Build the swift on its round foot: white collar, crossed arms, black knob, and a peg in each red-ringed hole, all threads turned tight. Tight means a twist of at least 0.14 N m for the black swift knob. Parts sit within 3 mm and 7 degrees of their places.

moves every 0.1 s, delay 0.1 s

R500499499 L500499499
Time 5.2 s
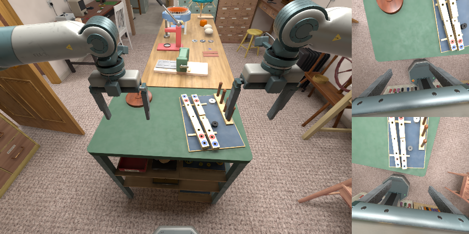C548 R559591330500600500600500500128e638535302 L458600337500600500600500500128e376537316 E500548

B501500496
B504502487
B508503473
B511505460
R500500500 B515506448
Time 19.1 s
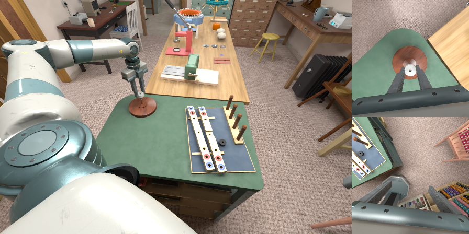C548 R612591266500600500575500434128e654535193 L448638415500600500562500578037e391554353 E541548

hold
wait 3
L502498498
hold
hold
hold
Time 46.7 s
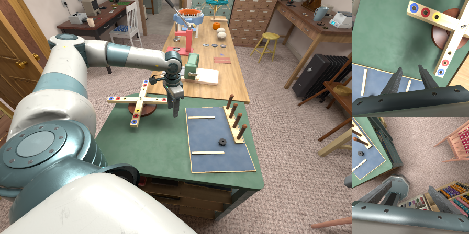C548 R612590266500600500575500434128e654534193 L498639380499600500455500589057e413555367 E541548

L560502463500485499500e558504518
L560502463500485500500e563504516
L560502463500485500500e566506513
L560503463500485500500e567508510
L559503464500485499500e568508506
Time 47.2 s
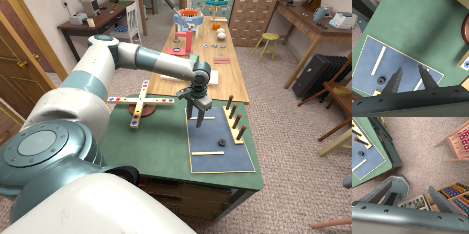C548 R612591266500600500575500434128e654535193 L523642365499600500436500577057e438559375 E541548

L559502464500485499500e566507503
L559502464500485499500
L556509466500486499500
L550515469500488500500
L534521479500492500500
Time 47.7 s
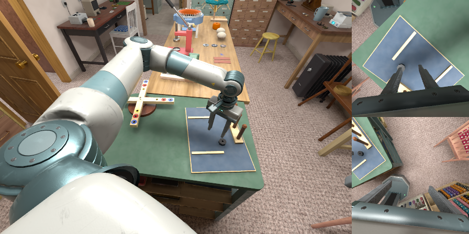C548 R612590266500600500575500434128e653534193 L546642352500600500423500563057e466560376 E541548

L518521488
L505515496500498499500
L499507499
hold
hold
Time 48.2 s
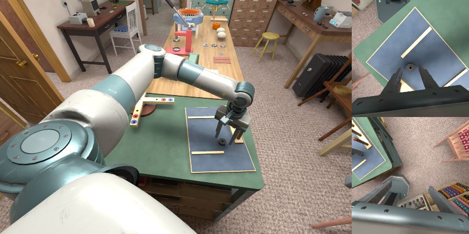C548 R612590266500600500575500434128e653534193 L555649347500600500418500557057e476566374 E541548

hold
hold
hold
L498500500
L498500501
hold
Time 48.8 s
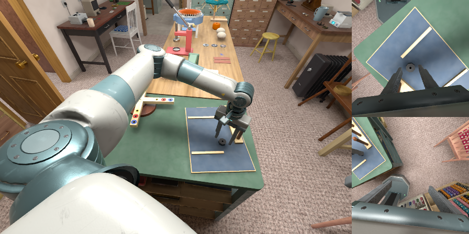C548 R612590266500600500575500434128e653534193 L555650347500600500418500557057e476566374 E541548

hold
hold
L499504499500501500500
L499508500500502500500
L499513500
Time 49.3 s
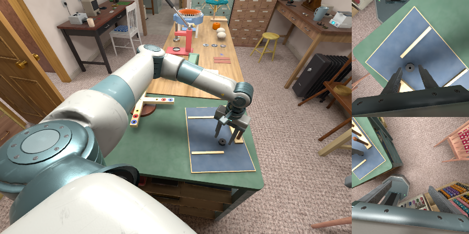C548 R612590266500600500575500434128e653534193 L555650347500600500418500557057e476566374 E541548

L500515500
L500515499
L500513499
L499508499
hold
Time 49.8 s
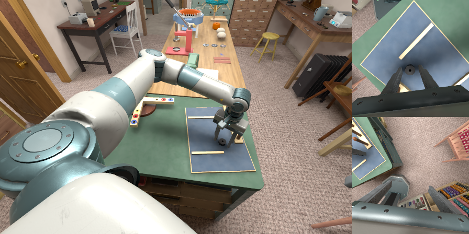C548 R612590266500600500575500434128e653534193 L555657347499600500419500559057e476570373 E541548

hold
L499499500500500500460
L499499500500500500460
L499499500500500500460
L499499499501500499490
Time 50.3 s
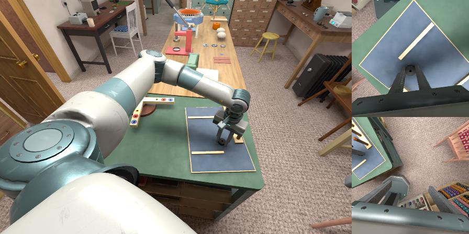C548 R612590266500600500575500434128e653534193 L555657347499600499419500559033e476571373 E541548

L499499499501500499490
L499499499500500500490
L499499500500500500500
hold
hold
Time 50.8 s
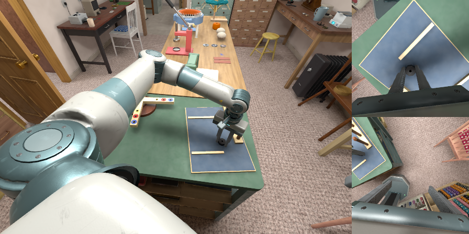C548 R612590266500600500575500434128e653534193 L555657347500600500419500559033e476571373 E541548

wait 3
L500491499e502492501
L498482501500499500500
L488469507500495500500
L474464514500490500500
L458467524500484500500
